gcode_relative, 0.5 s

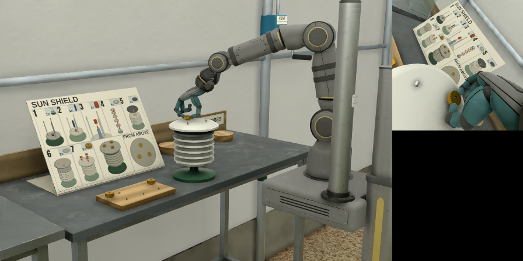R 468 199 1024, -1 0 -100, 92 40 -1, 10, tips 14 23 90, 15 55 91, 6 36 56. Base. Camera -687 1349 1355, 68 -70 -22, -72 -70 0

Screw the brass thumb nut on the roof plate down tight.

G91 G1 X-2.5 Y-0.8 Z0.4 A0.2 B-0.1 C-52.4 S0.0
M100 (middle) 0.0 0.5 -1.0
